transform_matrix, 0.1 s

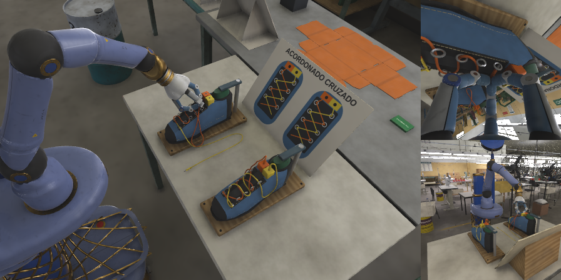R 605 9 145, 55 -37 -75, 77 -13 62, 0, tips 0 -10 133, 9 5 132, -3 3 133. Base. Camera 282 -612 856, 31 53 -79, 86 -51 0
matrix: 0.325 0.771 0.548 0.605 0.920 -0.125 -0.370 0.009 -0.217 0.625 -0.750 0.145; gripper: 0.000; thumb: 0.000 -0.010 0.133; index: 0.009 0.005 0.132; middle: -0.003 0.003 0.133
base: 0.000 0.000 0.000

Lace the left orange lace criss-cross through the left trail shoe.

matrix: 0.325 0.771 0.548 0.606 0.921 -0.125 -0.369 0.013 -0.216 0.625 -0.750 0.144; thumb: 0.000 -0.006 0.131; index: 0.006 0.003 0.130; middle: 0.001 0.000 0.129
